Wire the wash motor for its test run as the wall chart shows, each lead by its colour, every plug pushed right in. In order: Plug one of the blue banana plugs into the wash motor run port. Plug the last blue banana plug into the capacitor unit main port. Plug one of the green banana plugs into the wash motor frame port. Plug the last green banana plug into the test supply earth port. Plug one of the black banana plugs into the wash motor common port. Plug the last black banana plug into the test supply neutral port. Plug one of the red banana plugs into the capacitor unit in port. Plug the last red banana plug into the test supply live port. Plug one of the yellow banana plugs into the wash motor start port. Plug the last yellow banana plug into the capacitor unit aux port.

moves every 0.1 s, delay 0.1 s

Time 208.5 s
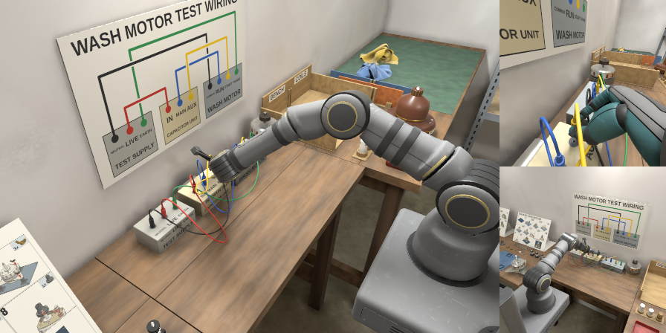C537 R474661469448574543557492582002t513528605i514549606m505537556e547587408

hold
hold
R499500500498500501500
R499500500496500501500
R499500500495500502500
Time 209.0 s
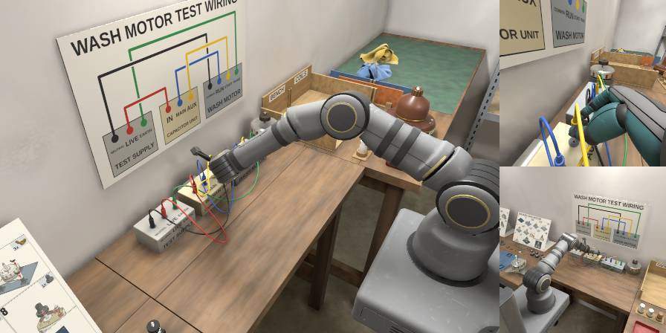C537 R474662468448574542558494582002t513528605i514549606m505537556e547587408

R500500500495500502500
hold
hold
R500499500
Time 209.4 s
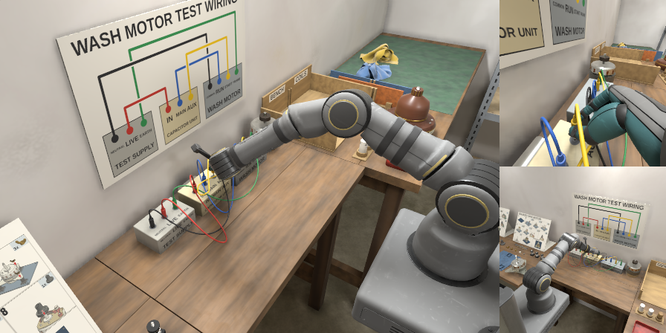C537 R474662468447575539558498582002t513528605i514549606m505537556e548586408

hold
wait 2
R500501500
R500503500
R500505500
